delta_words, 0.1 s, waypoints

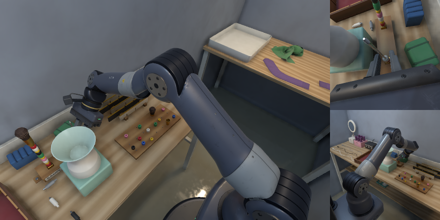R -277 586 380, -38 75 -55, -83 -1 56, 24. Base. Camera 659, 6 73 68, 100 -8 0

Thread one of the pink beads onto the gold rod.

R up 1 tipaway 0 B501499500
